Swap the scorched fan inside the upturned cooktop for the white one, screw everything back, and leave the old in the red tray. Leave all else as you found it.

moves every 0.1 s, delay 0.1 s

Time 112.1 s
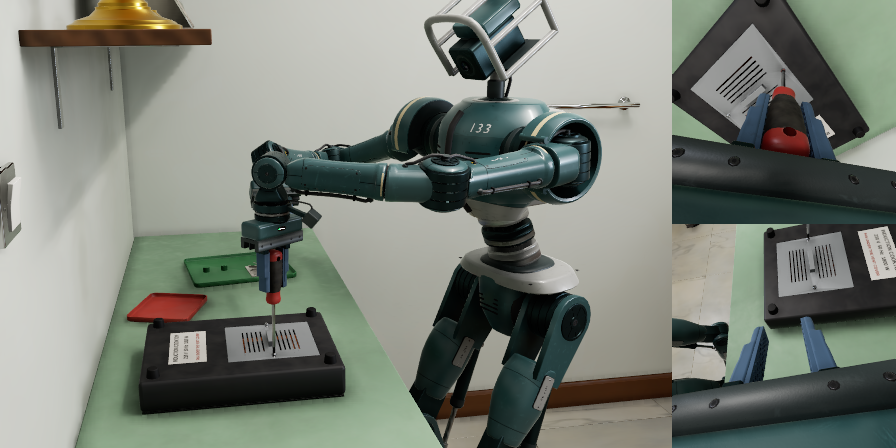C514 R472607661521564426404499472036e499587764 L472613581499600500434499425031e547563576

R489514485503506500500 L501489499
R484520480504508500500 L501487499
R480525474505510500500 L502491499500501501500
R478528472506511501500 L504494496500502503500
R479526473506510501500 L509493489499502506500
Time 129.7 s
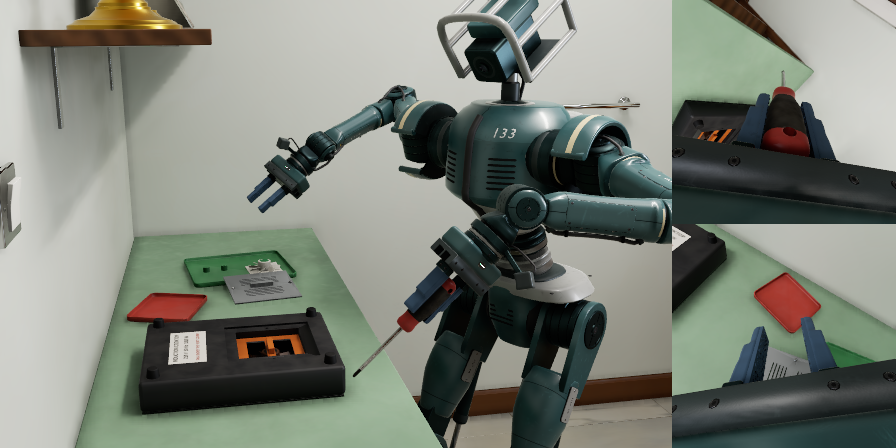C514 R452600698428559463434457561036e545547768 L530599512430570487447437444031e642569529

R503482469507484508500
R504484468507484508500
R504485468508484508500
R504485468508484508500
R504486465508483508500
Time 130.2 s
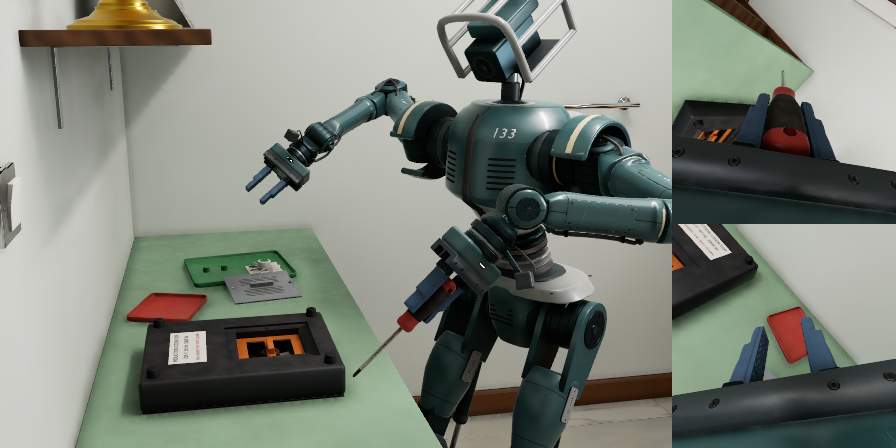C514 R454592682433555451427441534036e539542766 L530599513430570487447437444031e642569529

R503487463508483508500
R502490459507483508500
R501492454506483507500
R500495451505484506500
R499498451504485505500
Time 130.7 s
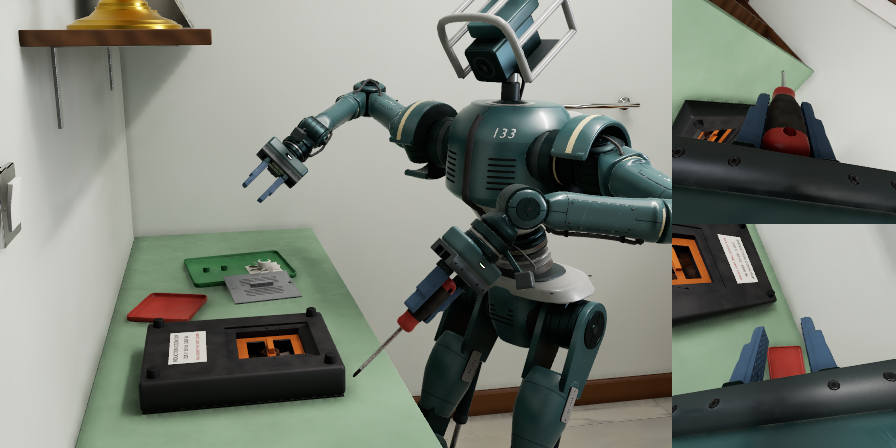C514 R455586661443554438430429503036e523542762 L530599513430570487447437444031e642569529

R497502451503487503500
R495508451501490499500
R493514450500493494500
R492520451499496491500
R496524457499497488500
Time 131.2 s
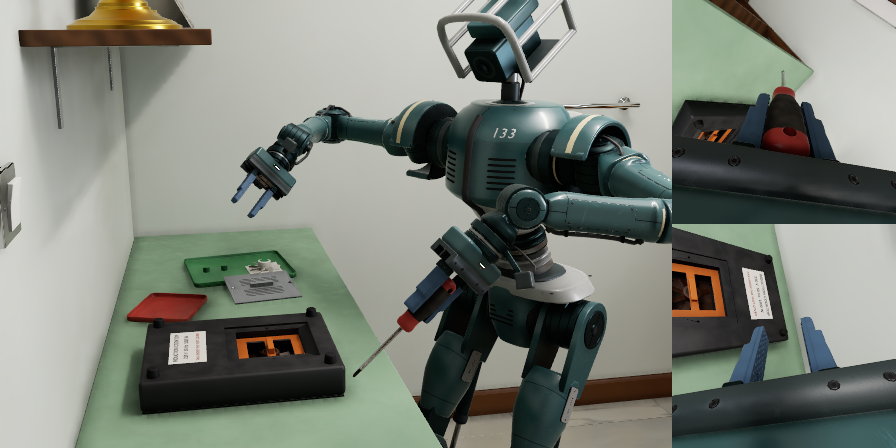C514 R453590635456557430429430488036e498558749 L530599513430571487447437444031e642569529

R502528463500498485500
R509531470501499483500e482520471
R515534475502499481500
R518535478502499480500
R519536479502499480500
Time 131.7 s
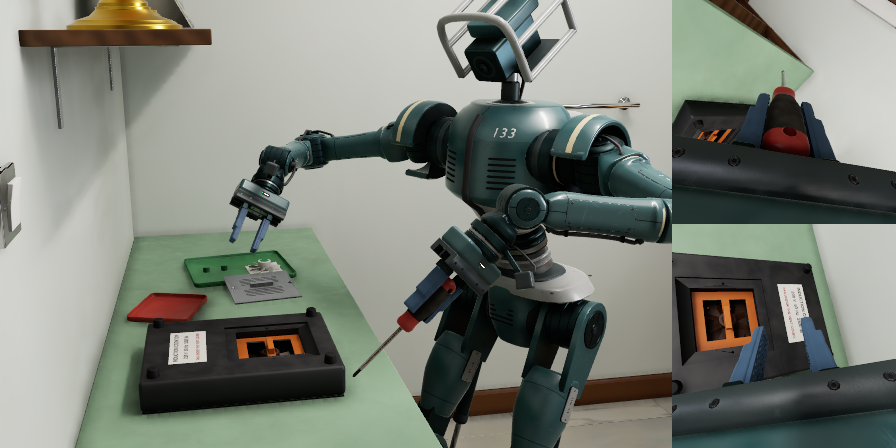C514 R455604619474566430414451485036e485572731 L530599512430570487447437444031e642569529

R519535479502499481500
R518533480502499481500
R517531481502499482500
R516530482502499483500
R513524485502499486500
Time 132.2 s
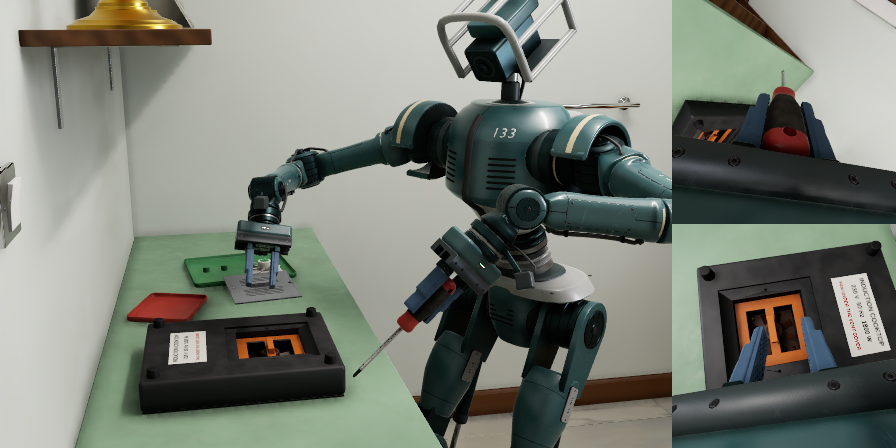C514 R465622609500574432403484483036e482582719 L530599512430570487447437444031e642569529

R509516490501499491500
R505508495500500495500
R502504498500500498500
hold
hold
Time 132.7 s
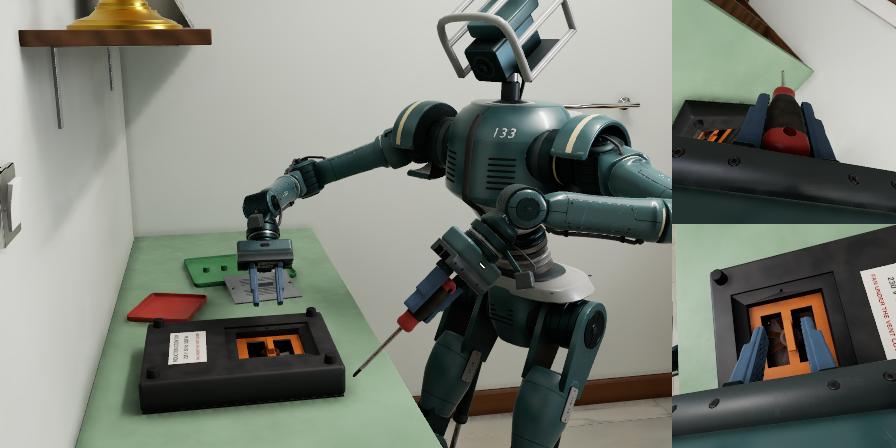C514 R469629604512574434402499482036e481587713 L530599513430570487447437444031e642569529

hold
hold
hold
hold
R500499500
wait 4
Re503509498
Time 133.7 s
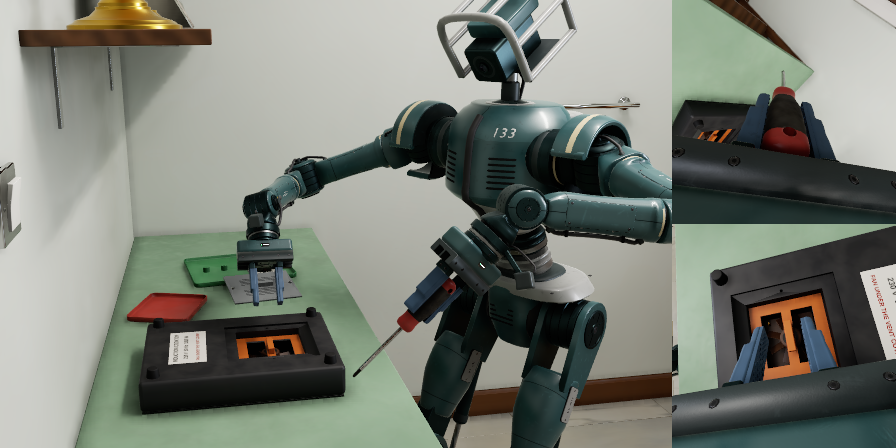C514 R469629604512574434402499481036e481587713 L530599512430570487447437444031e642569529

Re507520496
Re510526494
Re512527493
Re514528491
R501501499e515528489
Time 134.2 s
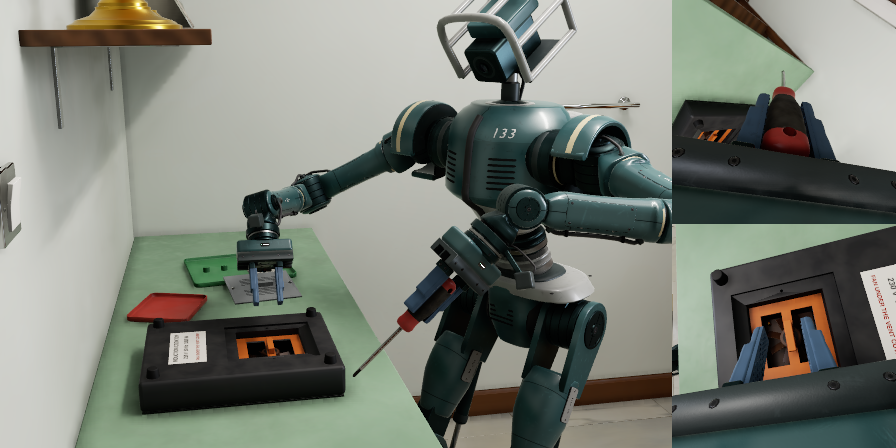C514 R469629604512574434402499481036e485596712 L530599512430570487447437444031e642569529

Re516528486
Re517528484
Re518528482
R501500500500499500500e519527479
Re521525476
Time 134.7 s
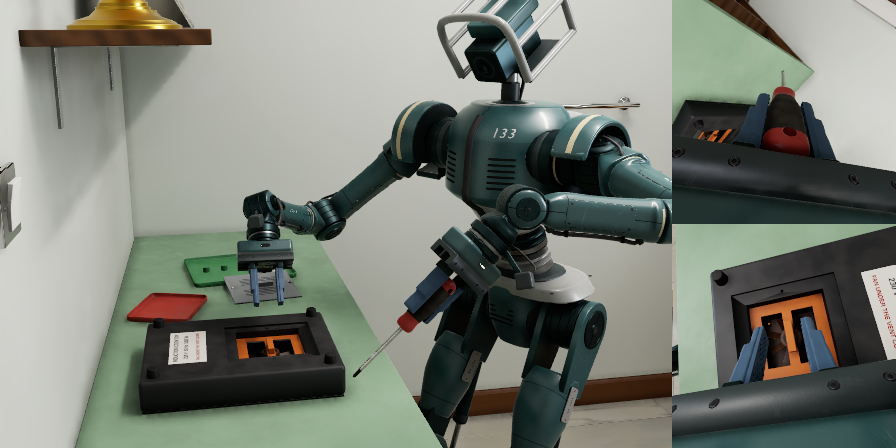C514 R469629604512574434402499482036e494611704 L530599513430570487447437444031e642569529

Re520521477
R500501500
hold
hold
hold
R500503499
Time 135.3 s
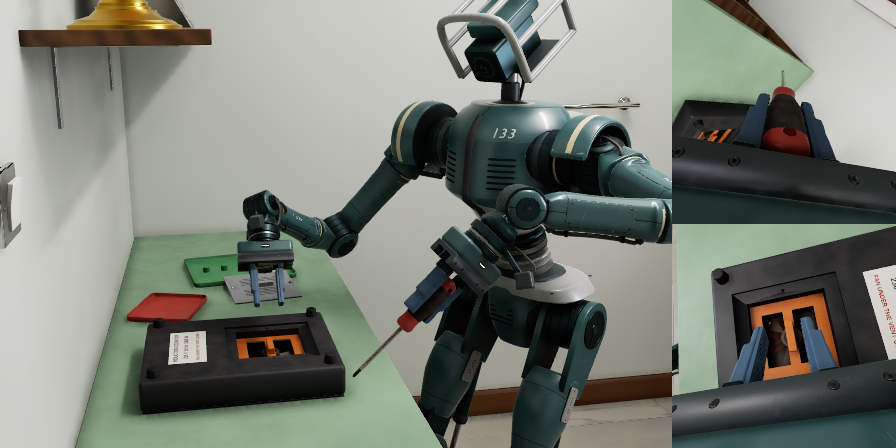C514 R469630604512574434402499481036e501619696 L530599513430570487447437444031e642569529

R500509498
R501520496501501499500e508506497
R501529495e510508497
R501531494e510508498
R500529495e508507498
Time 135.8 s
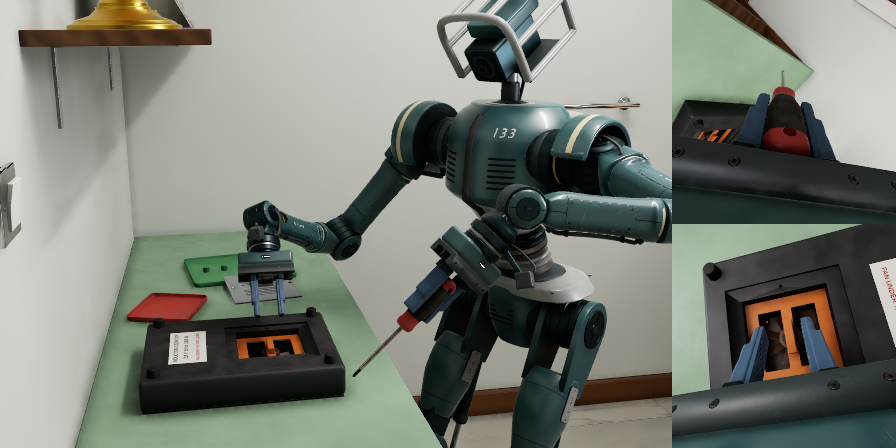C514 R469637602512574434402500482036e503621696 L530599512430570487447437444031e642569529

R500524496
R501520496
R500513497
R500508499
hold
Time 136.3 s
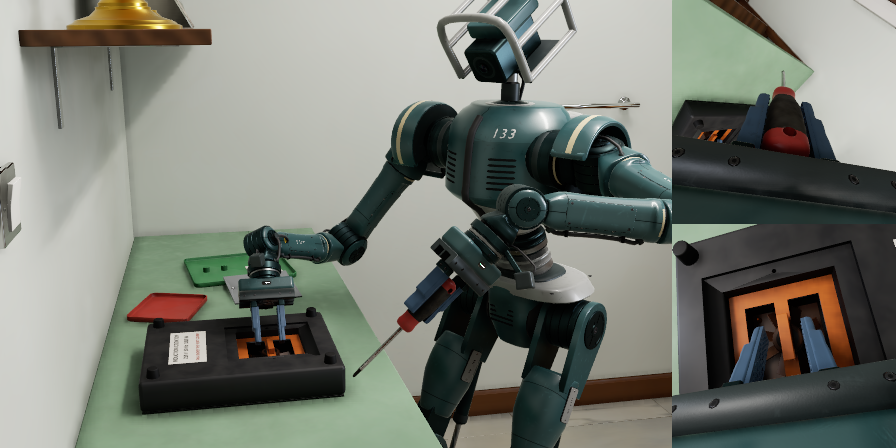C514 R469648600512574434402500482036e506623695 L530599513430570487447437444031e642569529

hold
R500500500500500500464
hold
hold
hold
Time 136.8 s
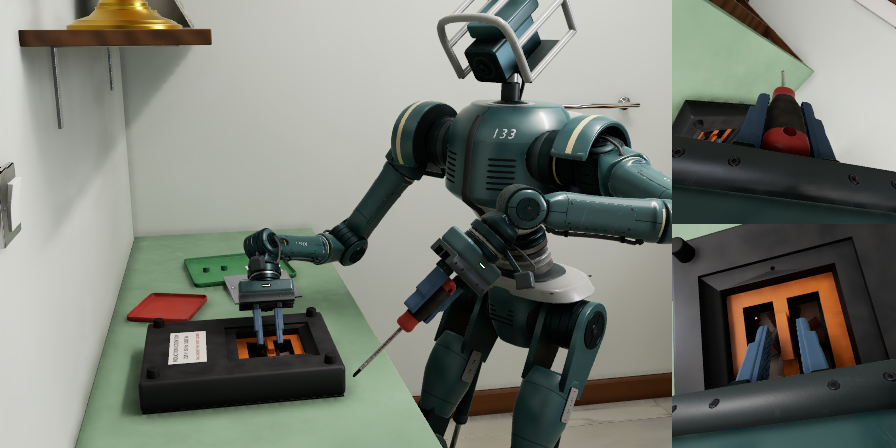C514 R469649600512574434402500482023e507624695 L530599512430570487447437444031e642569529

hold
hold
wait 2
R500497500
R500494500
R500487500
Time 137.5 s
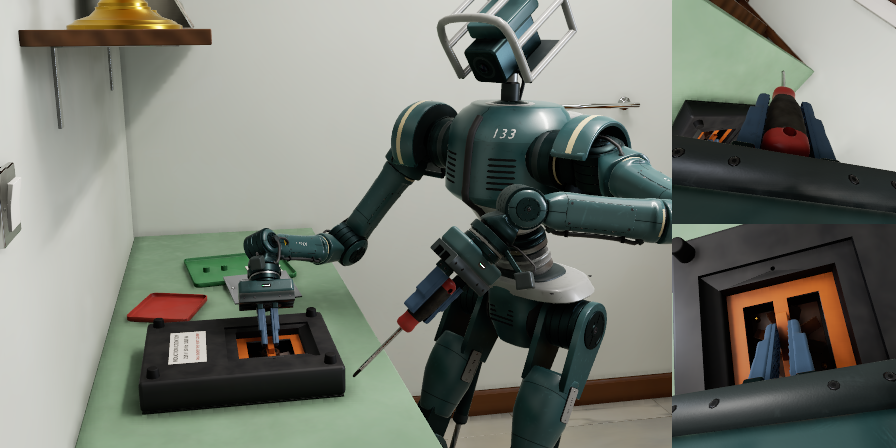C514 R469649600512574434402500482011e507624695 L530599512430570487447437444031e642569529

R499481499500501500500
R493478498500502500500
R485479497500503500500
R470484495500505500500
R458491493500507499500e485487480
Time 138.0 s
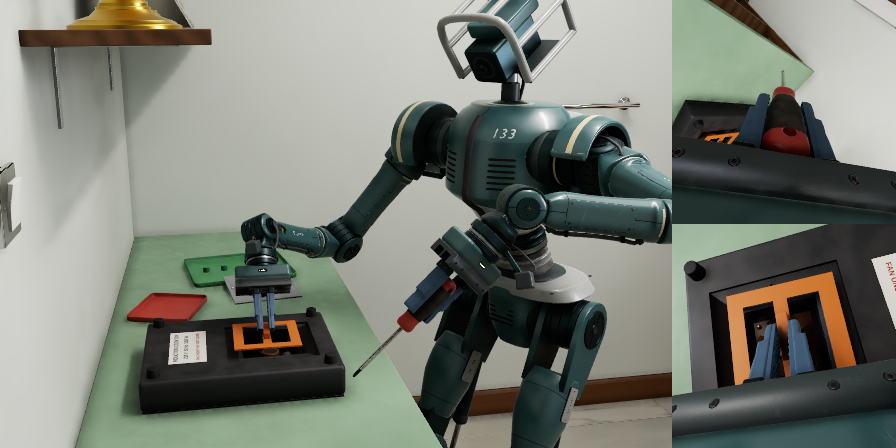C514 R466640599510574434401500484011e503621693 L530599513430570487447437444031e642569529

R452496491499508500500e485485477
R449498490499509500500e484482476
R449500491500509501500e484480477
R451501491500509501500
R458505492500508501500
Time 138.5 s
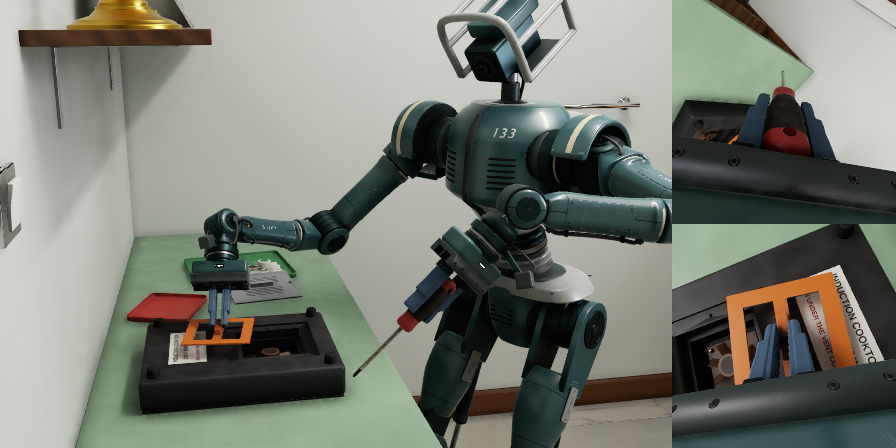C514 R442638595502574433400501498011e494612682 L530599513430570487447437444031e642569529

R467508495500506500500
R481509497500504500500
R491507498
R497504500
hold
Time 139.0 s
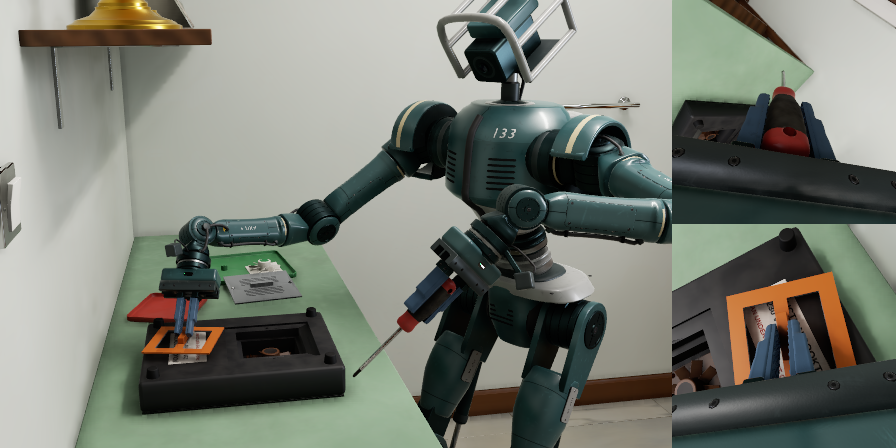C514 R428641593496574433400501507011e490605674 L530599512430570487447437444031e642569529

hold
R500500500
R500501500
R500502500
R500504500
R500505500
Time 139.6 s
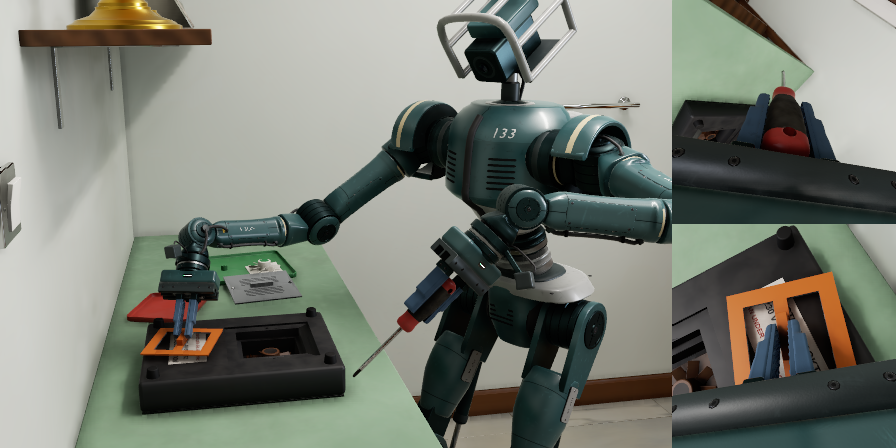C514 R427642593496574433400500507011e490604674 L530599512430570487447437444031e642569529

R500505500
R500505500
R500505500
R500504500
R501505500
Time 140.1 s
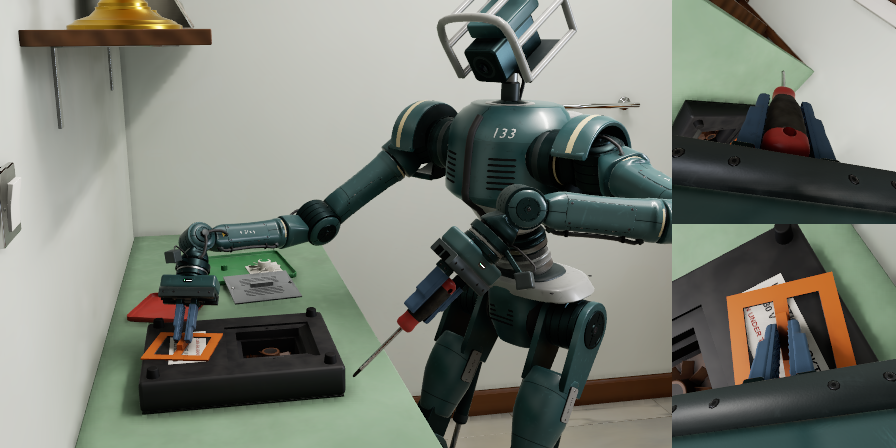C514 R427644593495574433400500507011e490605674 L530599513430570487447437444031e642569529

R500500500500500500500
hold
hold
hold
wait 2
R501500500500500500511
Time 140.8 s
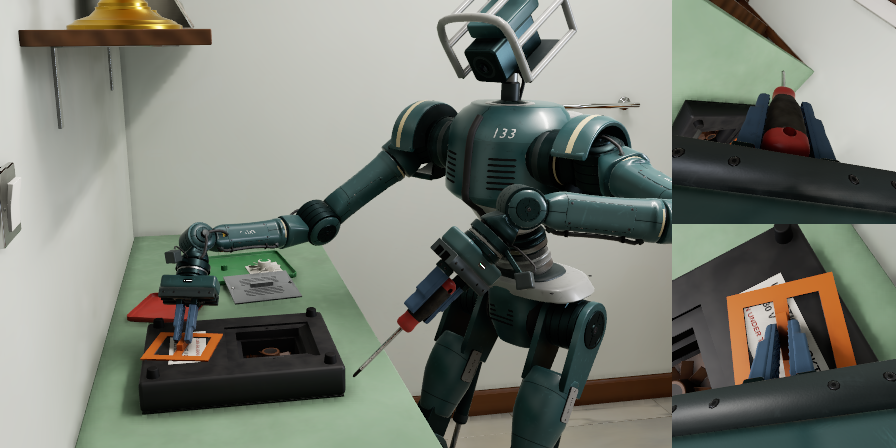C514 R427645593495574433400500507011e490605674 L530599513430570487447437444031e642569529

hold
R500500500
hold
R500499500
R500495500
R500489500
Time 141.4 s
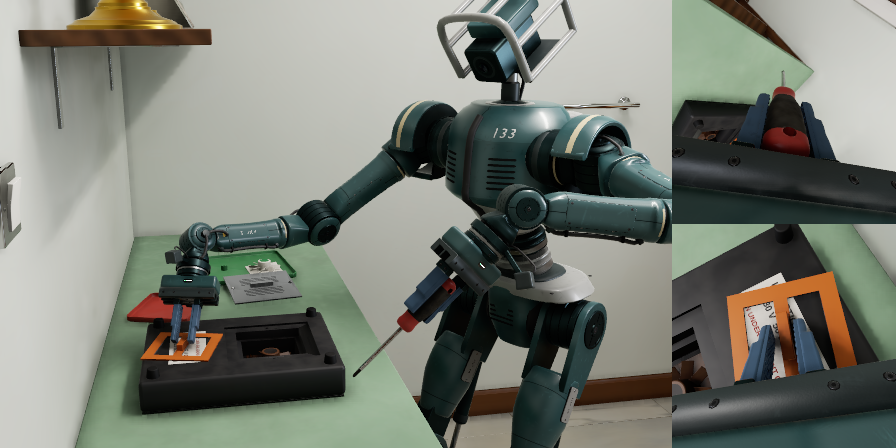C514 R427645593495574433400500507022e490605674 L530599512430570487447437444031e642569529

R501481500
R505477501501499500534
R515478504504497500500
R527484506507495500500
R539492509510493500500
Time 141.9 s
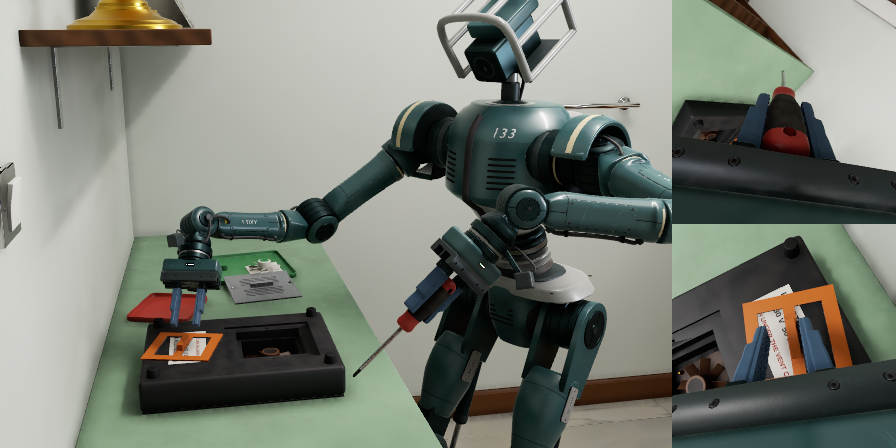C514 R430635593496576435400500505037e489604676 L530599512430570487447437444031e642569529

R547499511512491501500e507512512
R553502512514490501500e508512510
R554503513515490500500e506509508
R551503513514491500500e504507506
R543502511512492500500e504505503
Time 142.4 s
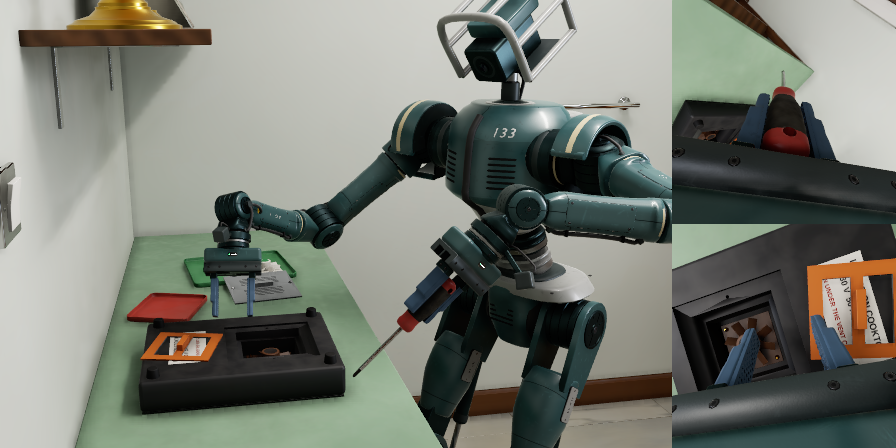C514 R454634599503588453400499490056e492610683 L530599512430570487447437444031e642569529

R531501507509494500500
R520501504506496500500
R510501502
R504501501
hold
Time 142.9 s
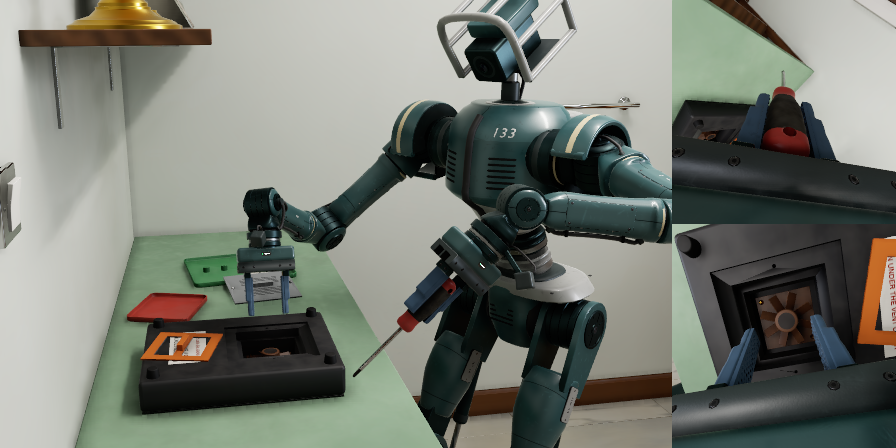C514 R469634602506594466402500481056e494611684 L530599512430570487447437444031e642569529

R500500500
hold
hold
R500505499500499500500
R500512499
R501522498501500500500
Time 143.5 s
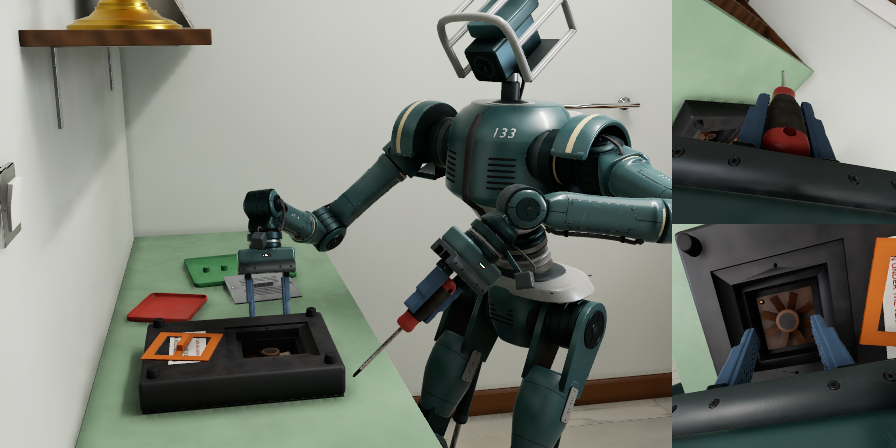C514 R469635602507594466402500481056e494611684 L530599513430570487447437444031e642569529

R501529497501500500500
R501532496
R500530497
R500525497
R500521498e507507499
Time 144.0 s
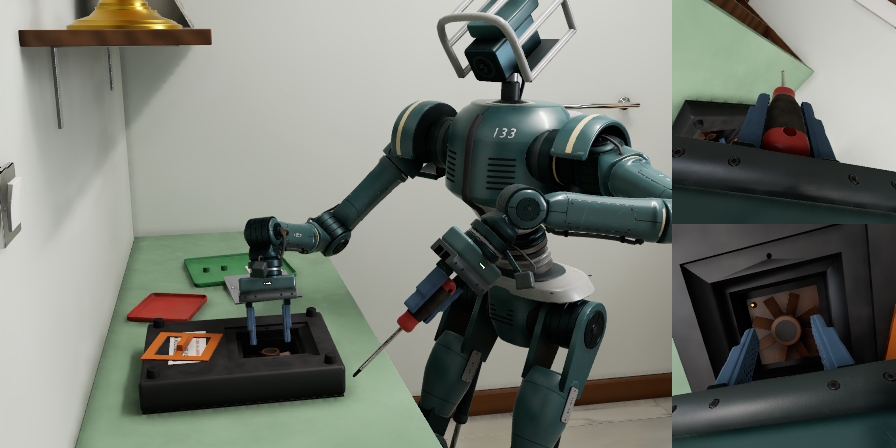C514 R469650600507594467402501480056e496614684 L530599512430570487447437444031e642569529

R500515499
R500509499
hold
R501501500
R500500500500500500460
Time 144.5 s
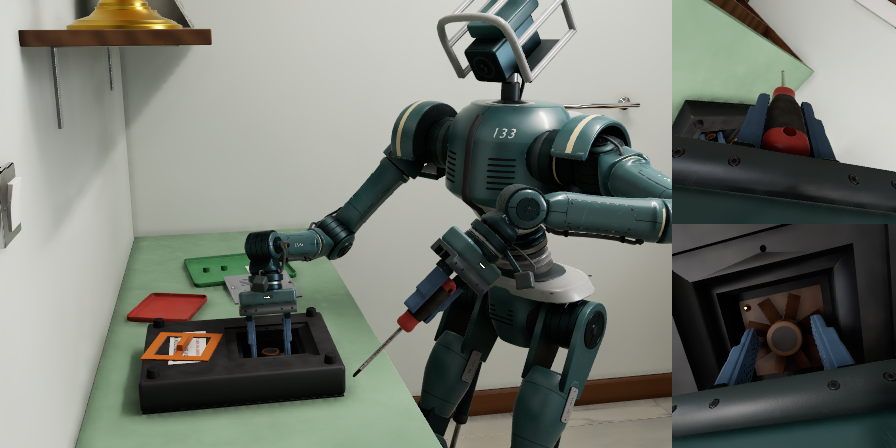C514 R469655600507594467402500480056e499617684 L530599512430570487447437444031e642569529

R500500500500500500460
R500500500500500500460
R500500500500500500460
R500501501500500500465
hold
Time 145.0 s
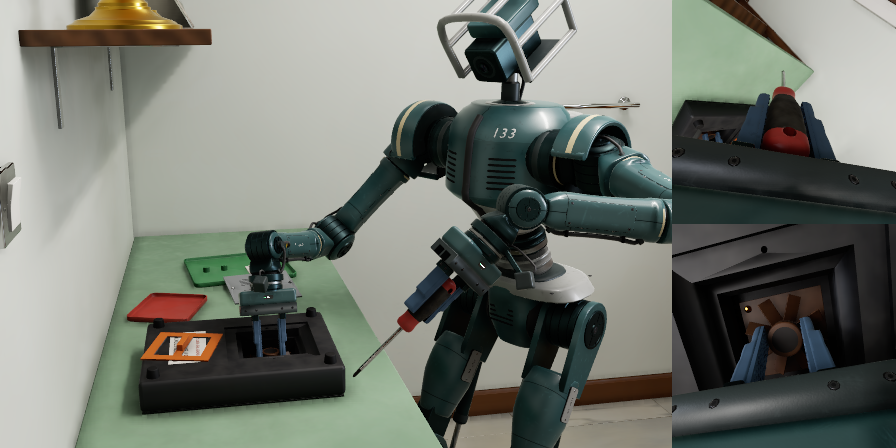C514 R470655600507594467402500480034e499617684 L530599512430570487447437444031e642569529

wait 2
R499499501502500503500
R499497501504500506500
R500494501506500509500
R500493500508500511500
R501491499509500513500
R502490499510500514500
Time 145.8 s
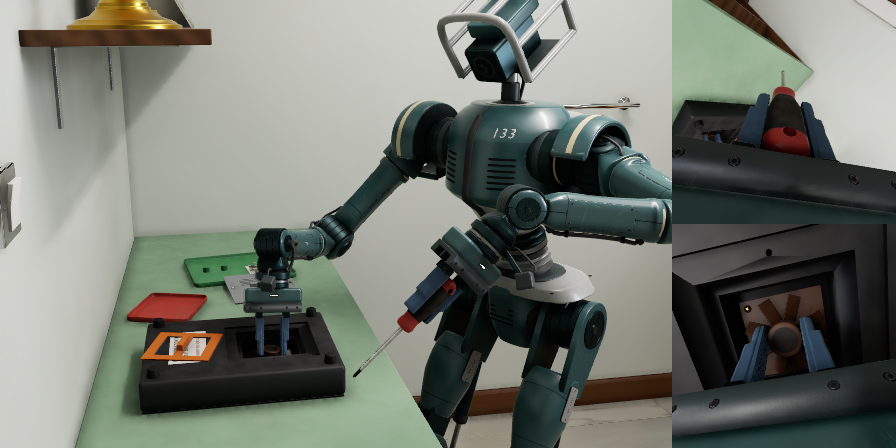C514 R470654599497596473402492480034e498616683 L530599512430570487447437444031e642569529

R502490499510500515500e491489492
R502490499509500514500e487485491
R502491499509500514500e487484490
R502491499509500513500e489484487
R502491499508500512500e490484487
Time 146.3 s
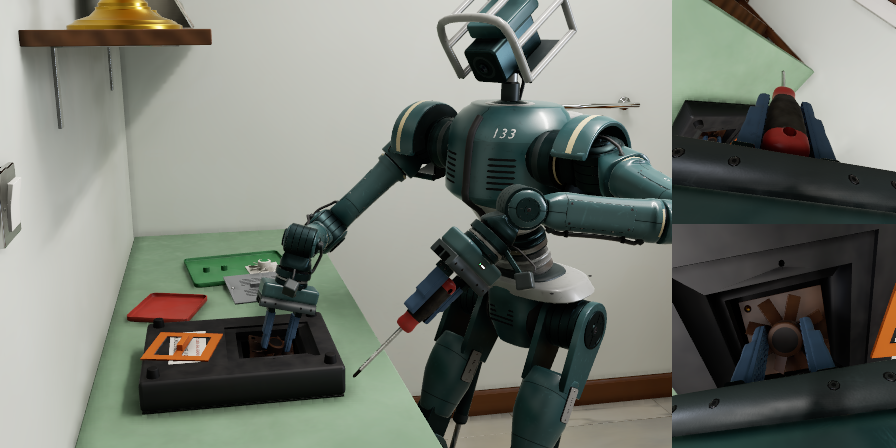C514 R472650598473596489407471477034e494611678 L530599512430571487447437444031e642569529

R502491499507500510500e491484488
R501491499505500507500e492486490
R500490500503501504500e494488494
R500491500e494490497
R500491499e494491499
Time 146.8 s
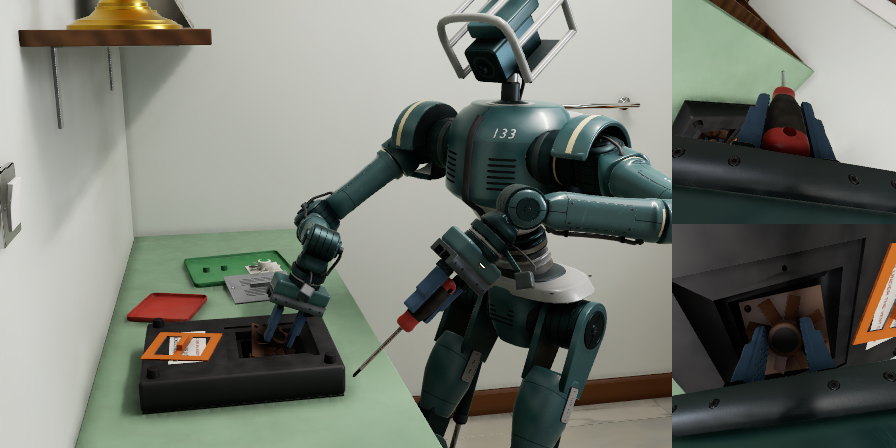C514 R473646598459591499412461474034e490604673 L530599513430570487447437444031e642569529

R500494500
R500497500
hold
hold
hold
R498497501499499498500
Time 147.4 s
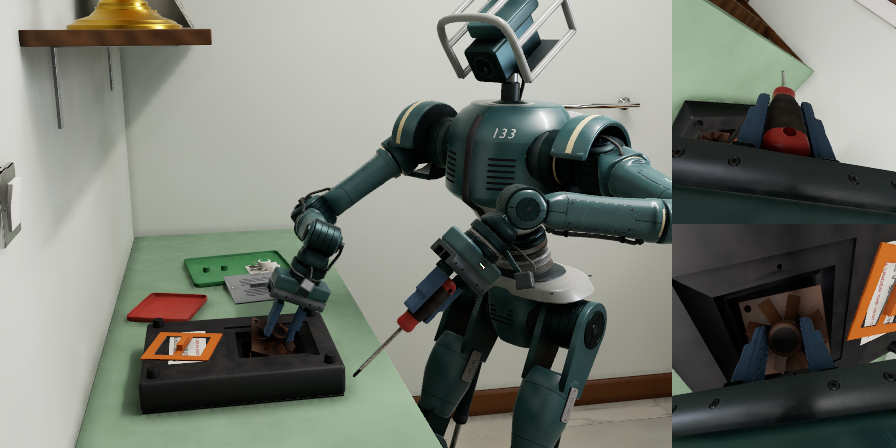C514 R473644598459591499412460474034e488601672 L530599512430570487447437444031e642569529

R496494503497499496500e493493509
R493489505494500493500e488487515
R491484506493500491500e488487518
R490478507494500491500
R490475509495501493500
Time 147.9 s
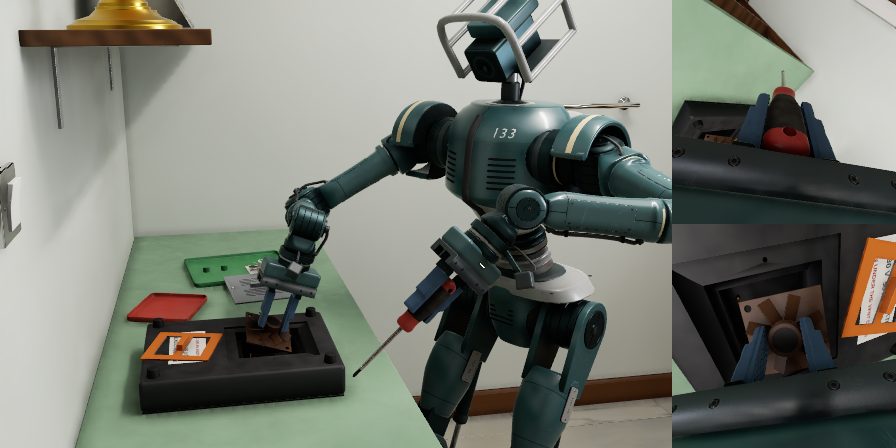C514 R470639600469595492408468476034e484597678 L530599513430570487447437444031e642569529

R486478516496503496500
R479483525496506497500
R472492534496508496500
R466497540495510496500
R464500543495511496500
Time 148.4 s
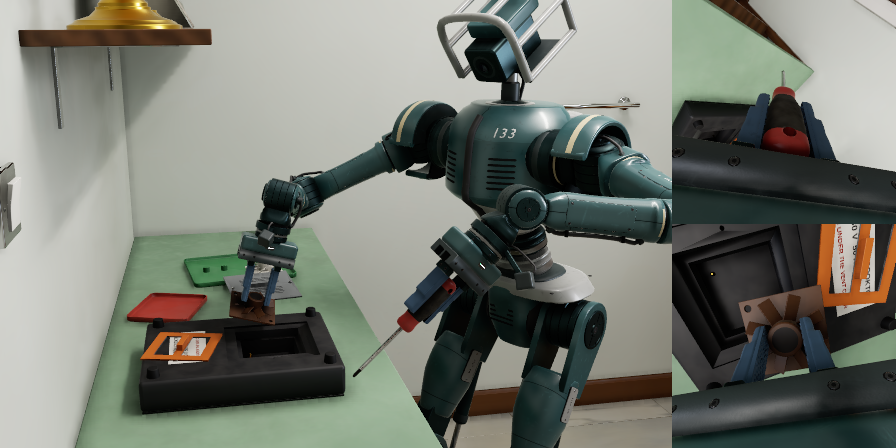C514 R459631612476596487404474487034e481593690 L530599512430570487447437444031e642569529

R464499542495510497500
R464499542495510496500
R464499542495511496500
R464500542495510497500
R465500540495510497500
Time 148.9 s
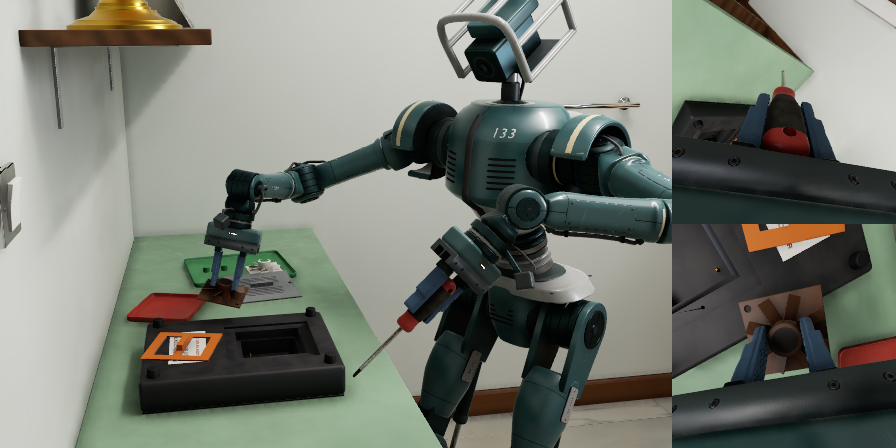C514 R441630634480596482402481508034e481589710 L530599512430570487447437444031e642569529

R465499541494510496500
R465499542494510496500
R464499542495510497500
R464499542495510497500
R463499543495511496500
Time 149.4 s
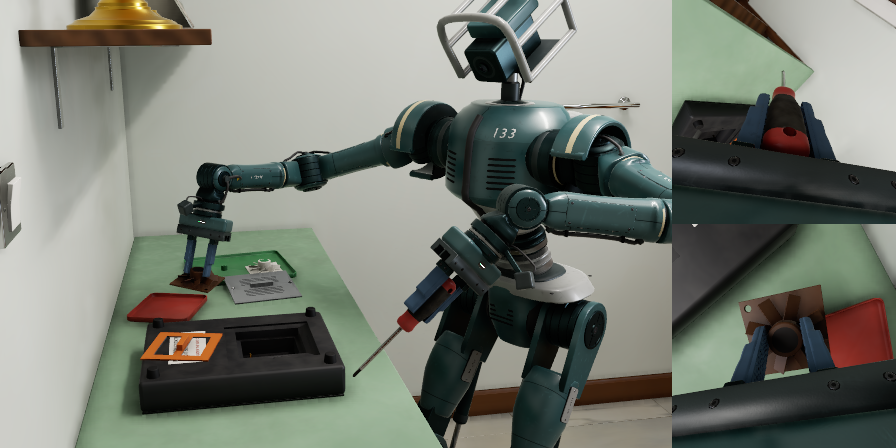C514 R422630655482595476404489527034e484584722 L530599513430570487447437444031e642569529

R464500542494511496500
R466503539495510497500
R470508534496508497500
R479519524497506498500
R487530515498504499500
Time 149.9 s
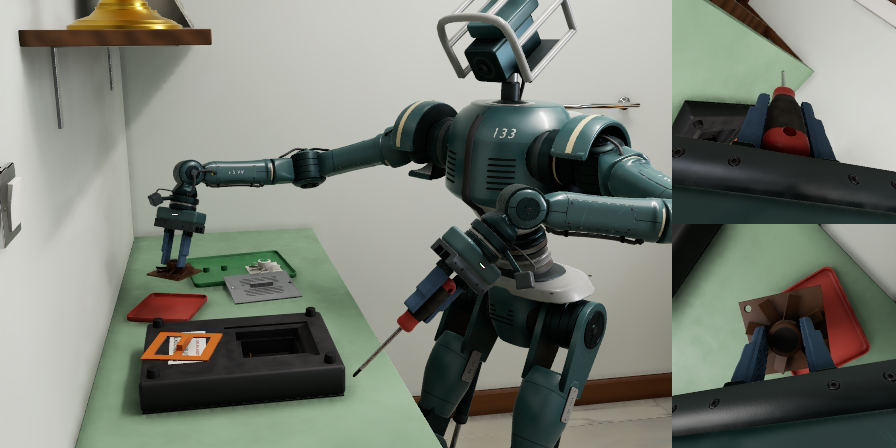C514 R406632674484594471409498542034e483582722 L530599513430570487447437444031e642569529

R494537506
R498537502
R500528500
R500517500
R500508500
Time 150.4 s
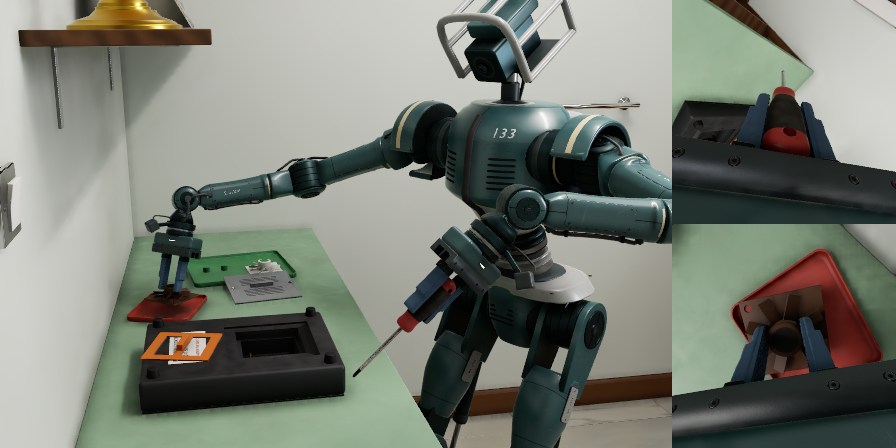C514 R403649678484594469411500545034e483587717 L530599512430570487447437444031e642569529

R501504500
hold
R500500500
hold
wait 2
R497500505
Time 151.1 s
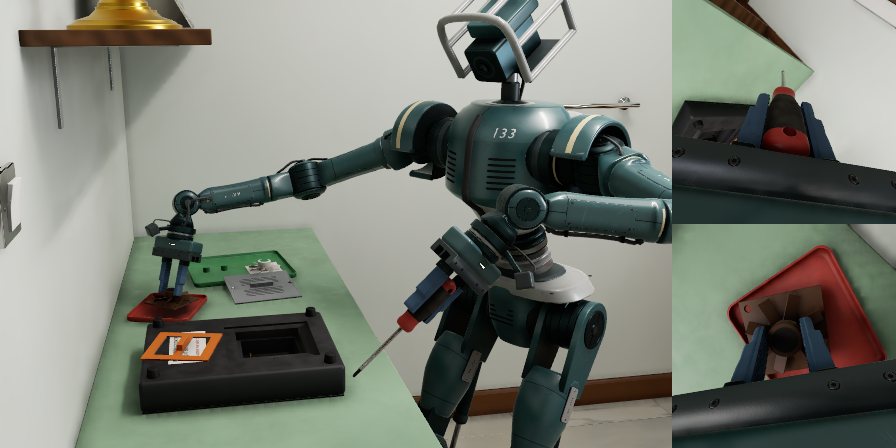C514 R403651678484594470411499545034e483588716 L530599512430570487447437444031e642569529

R494500510
R492499513
R492499512
R495500508
hold
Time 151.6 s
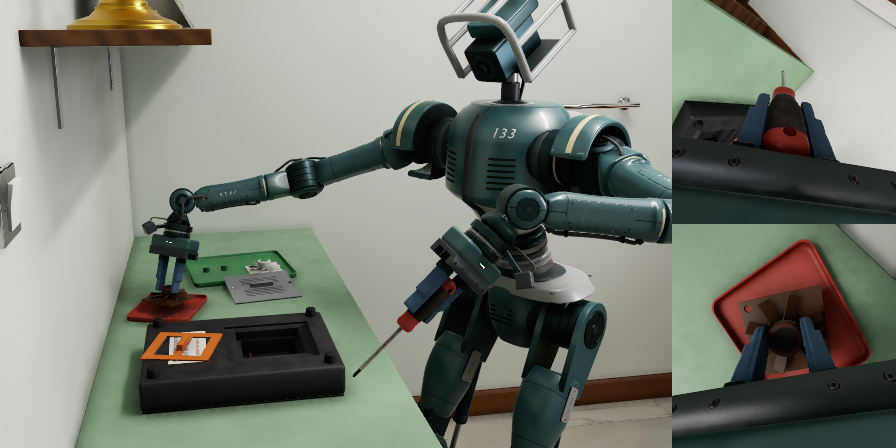C514 R400651683484594469411500545034e481587713 L530599513430570487447437444031e642569529

hold
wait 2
R500502500
R500504500
R500505500
R500505500
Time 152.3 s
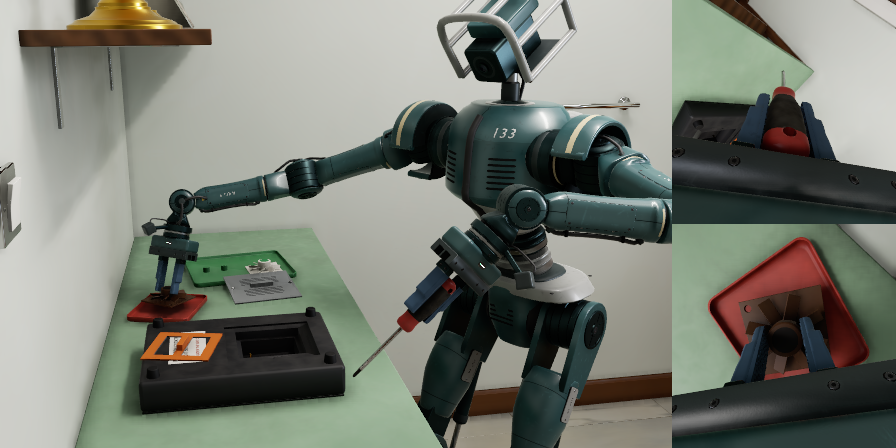C514 R399652683484594470411499545034e481587712 L530599513430570487447437444031e642569529

R500505500
R499505500
R499505500
R500504500
R500504500
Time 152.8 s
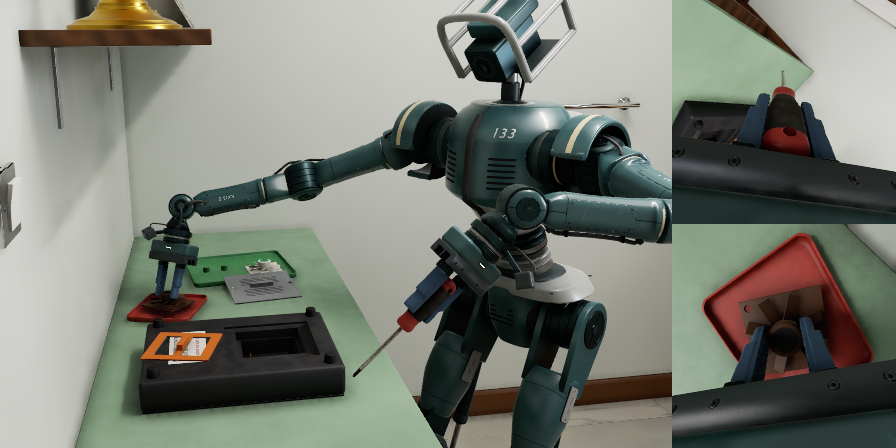C514 R399655683484594470411500545034e481588710 L530599512430570487447437444031e642569529

R500504500
R500505500
R500505500
R500505500
R500500500
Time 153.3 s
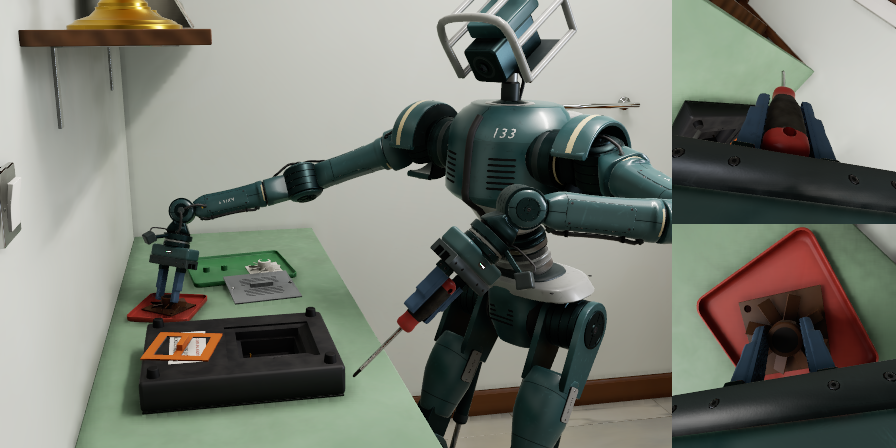C514 R399657683484594470411500545034e481588709 L530599512430570487447437444031e642569529

hold
hold
hold
hold
hold
R500499500500500500512
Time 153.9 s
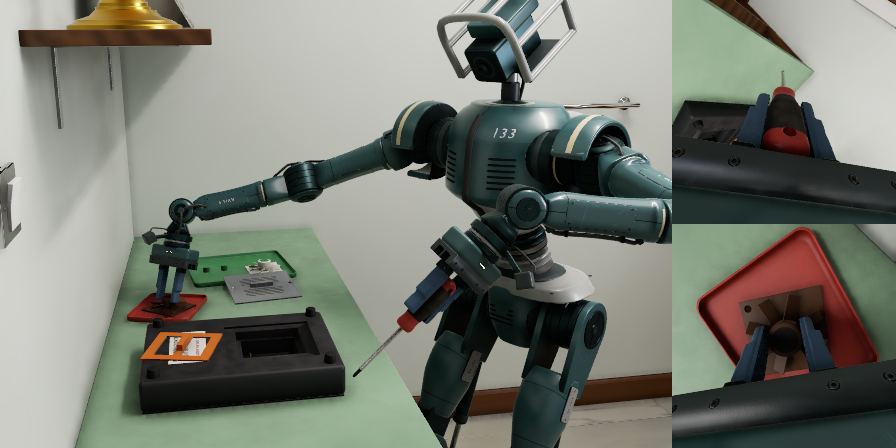C514 R399657683484594470411500545034e481588709 L530599512430570487447437444031e642569529

hold
hold
hold
R500499500
R500495500
R500489500
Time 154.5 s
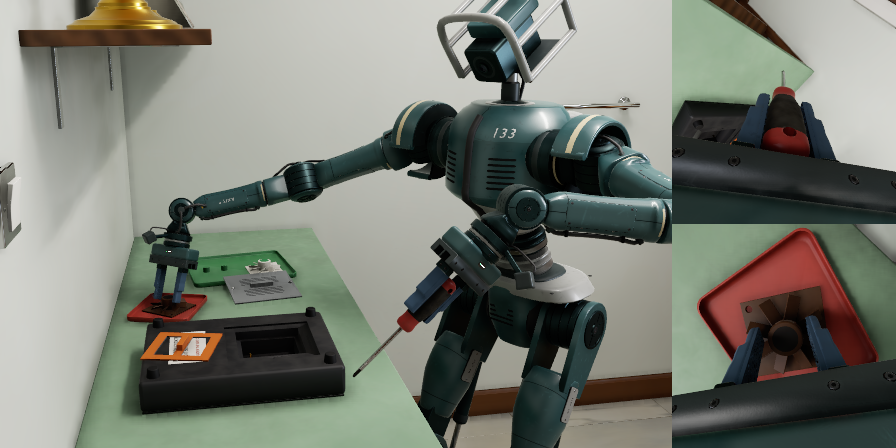C514 R399657683484594470411499545046e481588709 L530599512430570487447437444031e642569529

R500480501
R500472500
R501465499498500500500
R502461498495500500508
R502459496491501500500
